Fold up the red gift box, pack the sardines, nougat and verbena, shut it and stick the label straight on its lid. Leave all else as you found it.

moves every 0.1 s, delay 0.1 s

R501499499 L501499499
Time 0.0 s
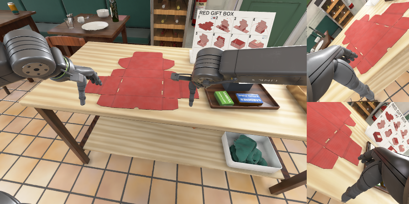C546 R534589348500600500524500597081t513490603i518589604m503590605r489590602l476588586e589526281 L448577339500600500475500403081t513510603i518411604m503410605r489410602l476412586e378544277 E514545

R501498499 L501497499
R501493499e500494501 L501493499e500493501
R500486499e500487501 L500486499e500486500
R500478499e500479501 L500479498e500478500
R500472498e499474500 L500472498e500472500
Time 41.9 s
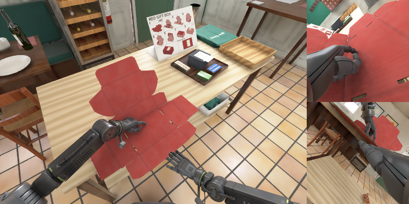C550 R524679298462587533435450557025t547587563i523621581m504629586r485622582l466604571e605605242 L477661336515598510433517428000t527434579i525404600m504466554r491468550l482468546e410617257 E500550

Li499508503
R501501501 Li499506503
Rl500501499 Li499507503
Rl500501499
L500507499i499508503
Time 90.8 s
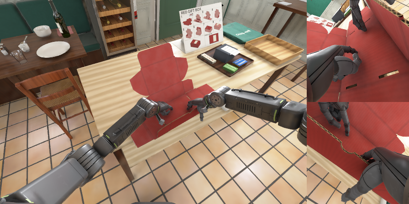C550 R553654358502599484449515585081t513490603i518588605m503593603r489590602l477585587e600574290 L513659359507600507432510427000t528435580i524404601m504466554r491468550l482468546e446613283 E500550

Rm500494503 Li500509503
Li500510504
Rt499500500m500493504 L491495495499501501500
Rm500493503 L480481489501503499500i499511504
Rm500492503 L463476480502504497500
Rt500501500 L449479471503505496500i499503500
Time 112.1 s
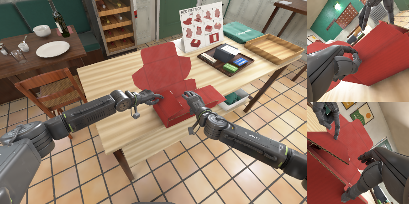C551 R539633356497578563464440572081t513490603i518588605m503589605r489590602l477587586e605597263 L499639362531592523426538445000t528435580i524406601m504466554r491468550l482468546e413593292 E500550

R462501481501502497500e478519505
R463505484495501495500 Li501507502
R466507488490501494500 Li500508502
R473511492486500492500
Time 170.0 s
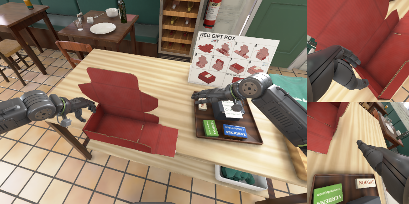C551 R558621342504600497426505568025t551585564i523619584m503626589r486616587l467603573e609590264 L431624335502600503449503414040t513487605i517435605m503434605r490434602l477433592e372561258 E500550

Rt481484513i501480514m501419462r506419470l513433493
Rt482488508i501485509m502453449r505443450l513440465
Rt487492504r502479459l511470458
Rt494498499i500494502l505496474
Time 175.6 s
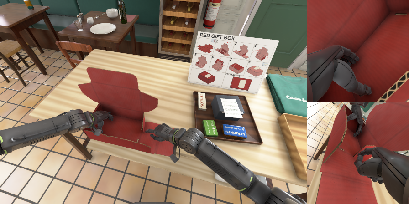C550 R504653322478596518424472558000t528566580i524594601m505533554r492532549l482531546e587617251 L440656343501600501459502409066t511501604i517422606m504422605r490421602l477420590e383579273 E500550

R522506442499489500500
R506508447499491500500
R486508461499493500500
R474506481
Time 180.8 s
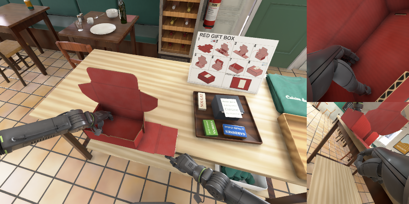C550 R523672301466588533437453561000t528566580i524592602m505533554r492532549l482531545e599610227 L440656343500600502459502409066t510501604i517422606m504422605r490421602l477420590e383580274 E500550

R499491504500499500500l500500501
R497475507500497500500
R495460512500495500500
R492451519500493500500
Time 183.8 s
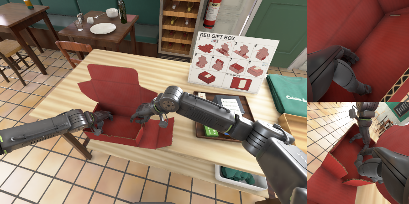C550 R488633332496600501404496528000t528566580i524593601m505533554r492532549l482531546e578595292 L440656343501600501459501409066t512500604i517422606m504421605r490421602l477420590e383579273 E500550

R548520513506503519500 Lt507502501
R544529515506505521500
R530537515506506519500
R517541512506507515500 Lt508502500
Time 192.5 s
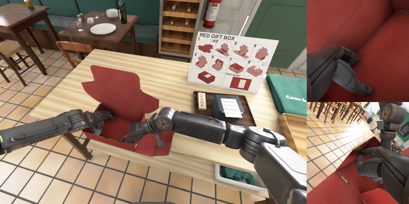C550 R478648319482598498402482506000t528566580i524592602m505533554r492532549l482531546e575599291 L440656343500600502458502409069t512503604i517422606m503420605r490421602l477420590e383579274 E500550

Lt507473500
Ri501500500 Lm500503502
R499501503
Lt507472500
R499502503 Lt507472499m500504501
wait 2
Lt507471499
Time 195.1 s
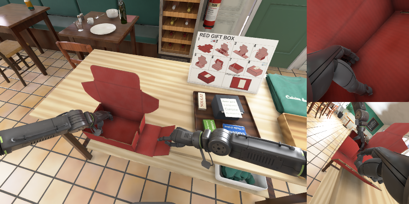C550 R518643312463592516415460535000t528566580i524592602m505533554r492532549l482531546e613585263 L440656343500600503459502409069t513503604i517422606m503421605r490421602l477420590e383580274 E500550

R551511496501501505500
R545526499502500506500
R535537503503500506500 Lt505476501
R520532504
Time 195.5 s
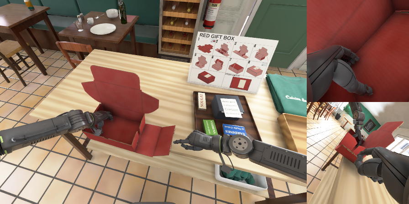C550 R536647310459589517418455535000t528566580i524592602m505533554r492532549l482531546e617586248 L440656343500600502459502409069t512503604i517422606m503421605r490421602l477420590e383580274 E500550

R509520504 Lt506477501
hold
hold
hold
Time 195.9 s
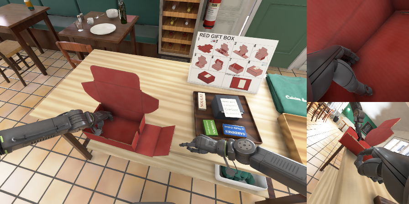C550 R539654310456588519419452534000t528566580i524592602m505533554r492532549l482531546e615590245 L440656343500600502459502409069t512503604i517422606m504422605r490421602l477420590e383580274 E500550

Lm500506501
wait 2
R498501502
Lm500505502
Lt506476501
hold
Lt506475500
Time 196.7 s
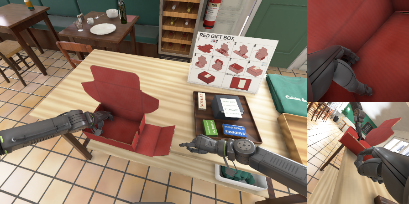C550 R539654311457588519419453534000t528566580i524592602m505533554r492532549l482531546e615590245 L440656343500600502459502409069t512503604i517422606m503422605r490421602l477420590e383580274 E500550

hold
Lm501504501
R491504507499497498500
R481511514498493495500
R471514519497491493500
R466514521497491493500
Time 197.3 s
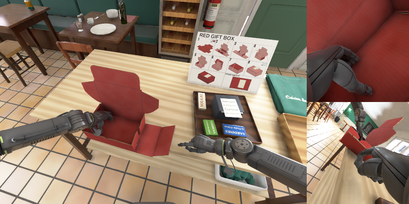C550 R537655312457589517417454532000t528566580i524592602m505533554r492532549l482531546e614592248 L440656343500600502459502409068t512502604i517422606m503421606r490421602l477420590e383580274 E500550

R466507519498493495500 Lt507476500
R468499516e486503531
R471489512e492496526
R474480510e497490523
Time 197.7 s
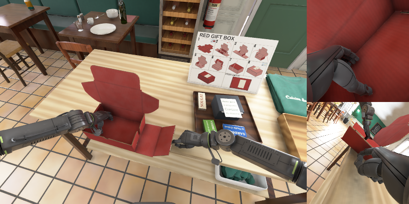C550 R527658317461592511412460526000t528566580i524592602m505533554r492532549l482531546e609595259 L440656343500600502459502409069t512503604i517422606m504422605r490421602l477420590e383580274 E500550

R476474509500500499500e499487521
R476471509
R475472509499500498500 Lm500504501
R472473510499500498500
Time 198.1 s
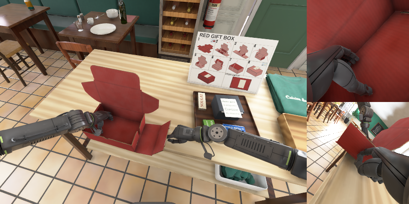C550 R519651320463592512412461526000t528566580i524591602m505533554r492532549l482531546e608592267 L440656343500600502459502409069t512503604i517422606m504422605r490421602l477420590e383580274 E500550

R469475511498500496500i500502499
R467477512498500495500i500504499 Lm500503500
R465479512498500495500
R464483512498501494500
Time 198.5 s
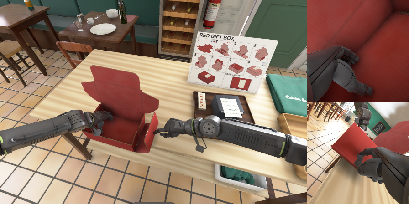C550 R509641323467594510410465526000t528566580i524591603m505533554r492532549l482531546e603587278 L440656343500600502459502409069t512503604i517422606m503422605r490421602l477420590e383580274 E500550

R463486510498504494500i500503499
R462490509498507494500i500503498
R464491508497508492500i500503498 Lm500503501
R467490509496506489500i500502499
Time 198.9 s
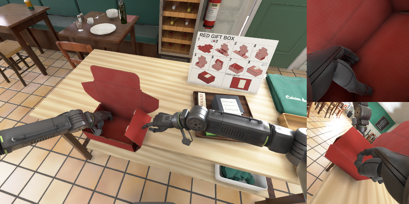C550 R498637326473596509409472530000t528566580i524593602m505533554r492532549l482531546e595590285 L440656343500600502459501409069t512503604i517422606m503421605r490421602l477420590e383580274 E500550

R470490511495502485500
R472491512494499481500 Li501500500
R478494510494498483500i500499500
R486497506 Lm500503502
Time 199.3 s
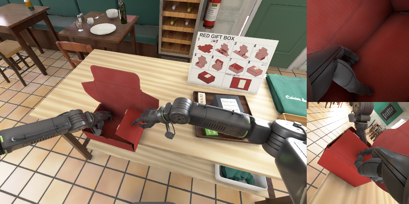C550 R490634328487599505407486534000t528566580i524595601m505533554r492532549l482531546e586590292 L440656343500600502458501409069t512502604i517422605m503421605r490421602l477420590e383580274 E500550

Ri500499500
Ri500500501 Lt506477501
R499501502i501499501 Li499500500
Ri501500501
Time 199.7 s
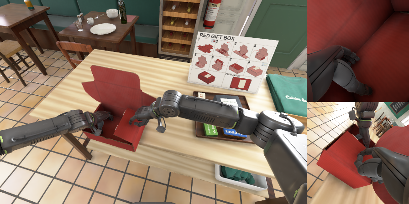C550 R487633329496600501406496533000t528566580i524593602m505533554r492532549l482531546e580588297 L440656343500600502458502409069t512503604i518422606m503422605r490421602l477420590e383580274 E500550

hold
Rt500493508i499499500m500499504r500499501
Rt497474521i497498501m500502523r500497512l501497504 Lt506476500
Rt491443526i496497501m499525545r499508539l501500525
Rt489438518i496496502m499545545r496542552l497521543
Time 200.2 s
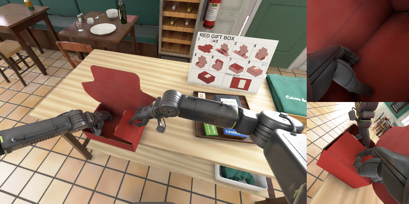C550 R487633329496600502406495533000t527553593i523592603m505532567r492529556l482530548e580588297 L440656343500600502459502409069t512503604i517422605m503422605r490421602l477420590e383580274 E500550

Rt488447505i497497501m499553529r498556541l493553537
Rt491469497i497498501m500537509r499548517l492554518 Lt506476500
Ri497499501m500519501l497537499 Lm499502501
Rt498494498m500510499r500512498l501515495
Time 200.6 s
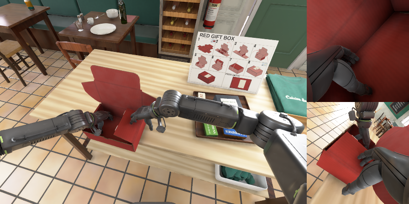C550 R487633329496600502406495533077t515495605i520589604m504581606r489578605l476572592e581588297 L440656343500600502458502409069t512503604i517422605m503422605r490421602l477420590e383580274 E500550

Rm499508499l501507496
Rm499507499
Rr500502499e497507497 Lm500502501
Re494521489
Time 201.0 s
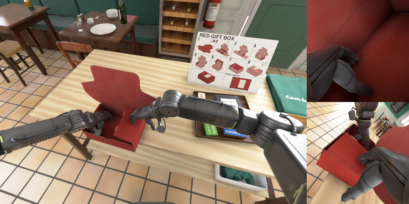C550 R487633329496600502406495533081t513490603i518588605m503590605r489589603l477585587e580588297 L440656343500600502458502409069t512502604i517422605m503421605r490421602l477420590e383580274 E500550

Re489535481 Lt507476500
R499502502e484542476
R499502502500500499500e480544473
Rm501500500e475543471
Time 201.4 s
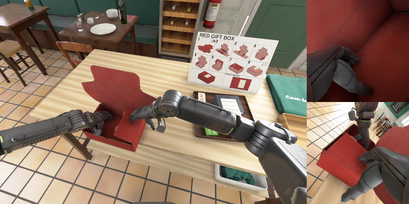C550 R487632329496600501406495533081t513489603i518588605m503592605r489590602l477585587e578596292 L440656343500600502458502409069t512502604i517422605m503421605r490421602l477420590e383580274 E500550

Re476536474
R500503502m501499500
Rm500498500
hold
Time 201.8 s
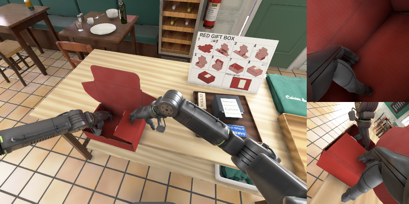C550 R487632329496600502406496533081t513489603i518588605m504593605r490590602l477585587e571608284 L440656343500600502458502409068t512502604i517422605m503421605r490421602l477420590e383580274 E500550

Rm500497500
Lt507477501
Rm500497501
hold
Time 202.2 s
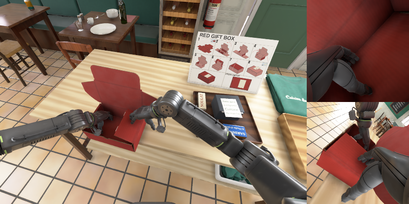C550 R487632329496600502406496533081t513489603i518588605m503591604r490590602l477586587e571609283 L440656343500600502458502409068t512502604i517422605m503421605r490421602l477420590e383580274 E500550

R499504501501499505500t500510502i500495501m500492501r500495500l500495502
R498508500505499517500i500495501m500494501
R498513498508498529500t500509501i500496500m500494500r500495500l500495502
R498515498511498536500t500505500i500501499m500495500r500495500l500495502
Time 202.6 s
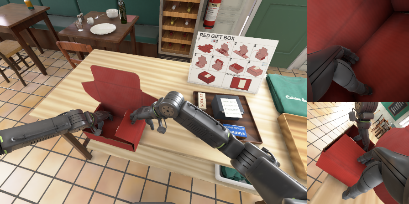C550 R487633329490599503406490532075t513496605i517582606m503585605r490586602l477581589e572610281 L440656343500600502458502409069t512502604i517422605m503421605r490421602l477420590e383579274 E500550

R499516498512498539500t500503500m500495500r500495500l500494501e518519453
R499517499512499537500t500504500m500495500r500495500e508518457 Lt507476500
R498517501510500532500t500505500i501508498m500495500r500495500l499496500e498517464
R497515503507501523500m500495500r500495500l499499499
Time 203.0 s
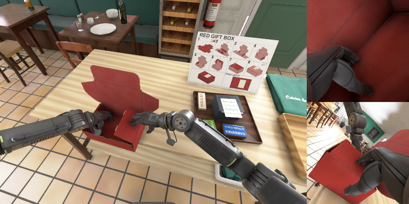C550 R484637328451586514417449525066t513501605i517580607m503580605r490581602l478572593e578616267 L440656343500600502458502409069t512502604i517422605m503421605r490421602l477420590e383580274 E500550

R495512505504502513500t500504500m500495500r500495500l499501499
R494509505t500504500m500495500r500495500l499502498 Lt507476500
R493508505499501498500t500504500m500495500r500495500
R493508504498500493500t500504500m500500501r500495500
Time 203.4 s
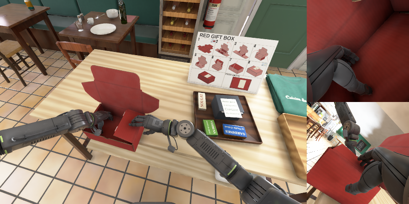C550 R483640328435574520430432521063t513506605i518587605m504576605r490575602l477569593e575620261 L440656343500600502458502409068t512502605i517422605m503421605r490421602l477420590e383580274 E500550

R494508504497500489500t500504500m500501500r500495500l500498499 Lt507475500
R496509504496500487500t500504500r500495500l500495500
R496509503495500486500r500500501l500494500
R496509503495500484500t500503500r500501500l500494500
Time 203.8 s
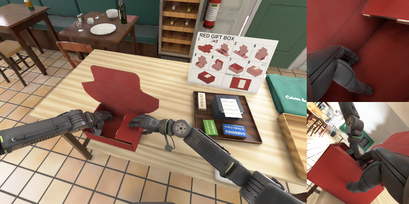C550 R481642329442580518424439523058t513511605i518587605m503576605r490570602l477568592e575618265 L440656343500600502458502409068t512502605i517422605m503421605r490421602l477420590e383580274 E500550

R496510503494500483500t500503500l500495500
R497511503494500482500t500503500l500499500
R497512503494500481500t500503500
R498513503493500480500t500503500
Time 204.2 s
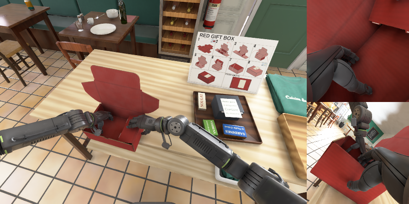C550 R481644329457589514415455526055t513514605i518587605m503576605r490572602l477564591e574616270 L440656343500600502458502409068t512502605i517422605m503421605r490421602l477420590e383580274 E500550

R498514504493500479500
R498513505492500478500t500503500
R499513506492500476500
R499512507492500475500t499503500 Lt507474499
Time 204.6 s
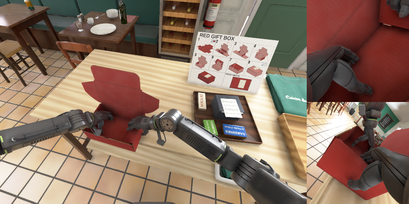C550 R481648329478597507407477528053t513517605i518587605m503576605r490572602l477565591e570614276 L440656343500600502458502409068t512502605i517422605m503421605r490421602l477420590e383580274 E500550

R499512508492500475500t499503500
R499511507493500477500e475485526
R500509506494500481500t500503500e481484524 Lm500503501
R501506505496500487500t500503500l500499500e490485519
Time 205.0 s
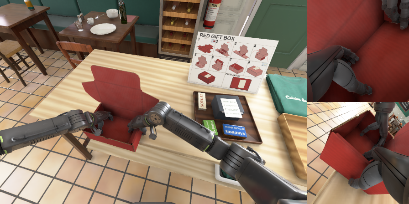C550 R482652330505600498404505529049t512520605i518587605m503576605r490572602l477565591e562610284 L440656343500600502458502409068t512502604i517422605m503421605r490421602l477420590e383580274 E500550

R502503504t501504499i500497501m500498500r500505500l500509501e497489512
R502502503t502518494i499489503m500494500l500513499e501494507 Lm500504501
Rt503530487i499481503m500490499 Lt507475500
R501501502t503530486i499480503m500488499r500500501
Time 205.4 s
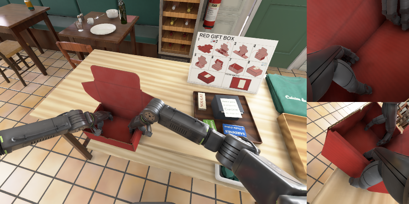C550 R483653331516599496406516529043t513525604i518584606m504576605r490575602l477573592e560607289 L440656343500600502458502409068t512501604i517422605m503420605r490421602l477420590e383580274 E500550

R500500502t502524488i500485500m500487498r500494500l500499500 Lt507476500
R500499502i500487500m500486498
R499499502500500501500i500487499m500486497l499499500 Lm500504501
R499498502t502523488m500487497r500496500 Lt507476500
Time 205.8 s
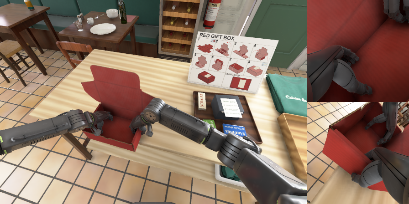C550 R484653330516599495406517529024t514534601i517571608m504569605r490571602l478572593e561606289 L440656343500600502459502409068t512502604i517422605m503421605r490421602l477420590e383579274 E500550

Ri500490499
Rt502523488i500492498m500490498r500495500 Lm500504501
Ri500492498r500497500 Lt507477501
Rt503528486i500487496m500484497r500495500
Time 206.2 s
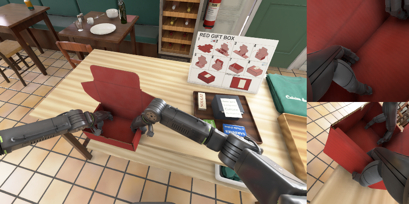C550 R484653330516599495406517529016t514537601i517565607m503565604r490567602l478570593e562606289 L440656343500600502459502409068t512502604i517422605m503421605r490421602l477420590e383579274 E500550

Rr500495500
Lm501504501
R495499502500500502500t503529484i500493498r500495499
R494500502t501520491i500496499m500495499r500498500l500502500
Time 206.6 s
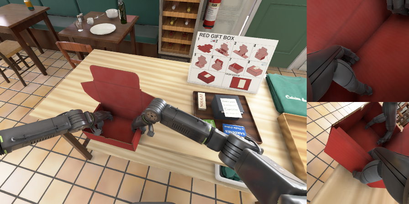C550 R484652330516599495406517529005t514539602i517557604m503557604r490562602l478570593e562606289 L440656343500600502459502409068t512502604i517422605m503422605r490421602l477420590e383579274 E500550

R494501502500500501500t500505498i500499500m500499500r500501500l500501500
R493502503t500499499i500501500m500501500r500504501
R493503504t500499498i500502500m500502499r500505500l500501500 Lt507476500
R493504504t501501498i500504500m500503499r500504500l500501500
